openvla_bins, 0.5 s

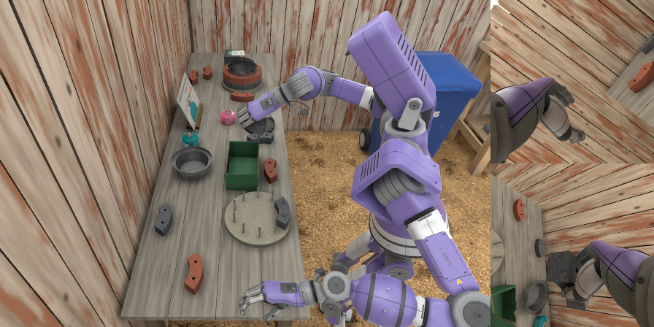R 15 -146 1196, -42 26 87, -79 36 -49, 39, tips 16 19 124, 21 72 125, 5 73 125, -12 72 122. L 29 387 900, -57 75 34, 82 53 22, 61, tips 15 -9 124, 21 -85 126, 4 -85 125, -12 -85 122. Base. Camera 1109, 1 -74 -67

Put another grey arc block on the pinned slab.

116 202 132 128 128 128 63 128 128 128 128 128 128 128 128 128 128 128 128 128 128 128 128 128 128 163 128 128 128 128 128 128 128 128 128 128 128 128 128 128 128
